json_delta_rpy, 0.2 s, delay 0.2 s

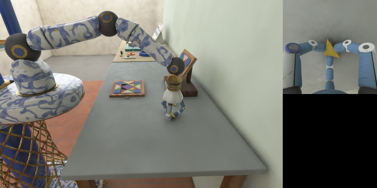R 653 -3 8, 1 -1 -100, 55 -83 1, 21, tips 0 -18 132, 16 9 132, -16 9 132. Base. Camera 505 -609 470, 1 87 -49, 100 -1 -1

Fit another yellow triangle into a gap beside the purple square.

{"arm": {"position": {"x": -21.8, "y": 23.3, "z": 15.6}, "rotation": {"roll": -0.1, "pitch": 0.1, "yaw": 4.3}, "grip": 0.04}}
